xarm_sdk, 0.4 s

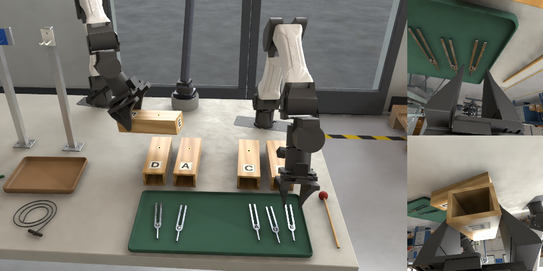R 334 -55 908, 0 55 -83, -100 0 -1, 60. L 495 424 841, 45 7 -89, -20 98 -2, 35. Camera 1257 414 1495, -82 -22 -53, -26 97 0
right.set_servo_cartesian([334.0, -54.8, 908.4, -179.6, 33.4, -89.6])
right.set_gripper_position(676)
left.set_servo_cartesian([495.1, 424.3, 841.2, -178.7, 27.3, -168.2])
left.set_gripper_position(391)

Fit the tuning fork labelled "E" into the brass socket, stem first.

right.set_servo_cartesian([334.0, -54.7, 908.2, -179.6, 33.4, -89.6])
right.set_gripper_position(562)
left.set_servo_cartesian([497.9, 421.9, 825.0, -178.8, 27.3, -168.3])
